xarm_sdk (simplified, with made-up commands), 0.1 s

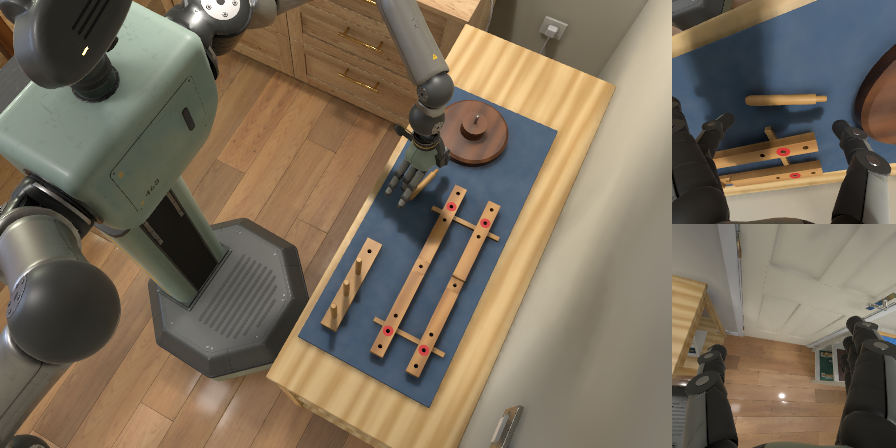R 445 -490 455, 74 -11 -66, 17 -92 34, 126, tips 0 -75 145, 23 74 147, 0 74 147, -23 74 147. L 458 412 73, 15 -4 -99, 32 95 1, 109, tips 0 65 145, 23 -102 129, 0 -63 147, -23 -102 129. Base. Camera 614 -245 1417, -19 30 -93, 86 51 -1
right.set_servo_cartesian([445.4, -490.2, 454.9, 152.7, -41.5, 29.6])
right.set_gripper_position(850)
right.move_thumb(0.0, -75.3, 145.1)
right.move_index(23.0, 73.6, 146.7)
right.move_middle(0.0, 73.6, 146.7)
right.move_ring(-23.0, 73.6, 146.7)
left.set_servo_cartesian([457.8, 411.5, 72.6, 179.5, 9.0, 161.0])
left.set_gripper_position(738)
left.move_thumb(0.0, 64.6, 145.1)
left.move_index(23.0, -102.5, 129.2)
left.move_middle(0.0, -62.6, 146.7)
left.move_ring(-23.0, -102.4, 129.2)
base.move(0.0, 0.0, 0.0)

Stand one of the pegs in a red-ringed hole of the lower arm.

right.set_servo_cartesian([445.6, -490.3, 454.8, 152.7, -41.6, 29.6])
left.set_servo_cartesian([456.9, 411.1, 73.5, 178.7, 7.8, 152.6])
left.set_gripper_position(630)
left.move_thumb(0.0, 57.1, 145.2)
left.move_index(23.0, -102.3, 129.6)
left.move_middle(0.0, -52.0, 146.7)
left.move_ring(-23.0, -102.3, 129.7)
base.move(0.2, -0.2, 0.0)
